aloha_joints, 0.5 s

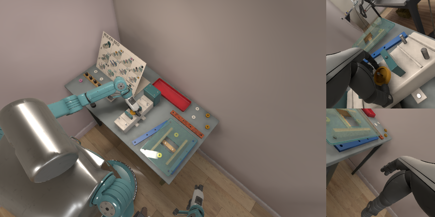R joints -40 27 55 115 69 -65 -31, 223 -535 72, 0 0 -100, 100 0 0, 96, tips 15 -12 123, 21 106 124, 4 106 125. L joints 50 6 -42 67 65 -84 -66, 481 4 65, 0 1 -100, 21 98 1, 28, tips 16 -17 107, 17 -75 108, 7 -44 63. Torso joints 343. Base. Camera 111 -334 1120, 41 16 -90, 49 -87 7
[0.869, 0.098, -0.726, 1.170, 1.132, -1.463, -1.150, 0.29, 0.016, -0.017, 0.107, 0.017, -0.075, 0.108, 0.007, -0.044, 0.063, -0.691, 0.474, 0.956, 2.004, 1.201, -1.134, -0.543, 1.00, 0.015, -0.012, 0.123, 0.021, 0.106, 0.124, 0.004, 0.106, 0.125, 0.343, 0.000, 0.000, 0.000]

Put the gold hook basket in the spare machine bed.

[0.873, 0.099, -0.721, 1.174, 1.134, -1.472, -1.136, 0.38, 0.015, -0.012, 0.110, 0.014, -0.084, 0.113, 0.006, -0.043, 0.073, -0.690, 0.475, 0.955, 2.003, 1.201, -1.135, -0.543, 1.00, 0.015, -0.012, 0.123, 0.021, 0.106, 0.124, 0.004, 0.106, 0.125, 0.343, 0.000, 0.000, 0.000]
